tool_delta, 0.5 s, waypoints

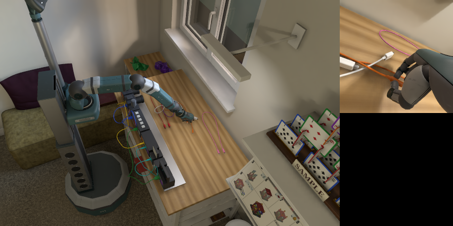R 192 1553 1287, -1 99 16, 100 2 -3, 0, tips 18 35 106, 19 55 108, 6 44 63. Base. Camera 2351, 3 75 66, 100 -4 0

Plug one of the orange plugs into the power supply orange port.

R477493514498497499499t500504498i500496498m500500500 B500500500
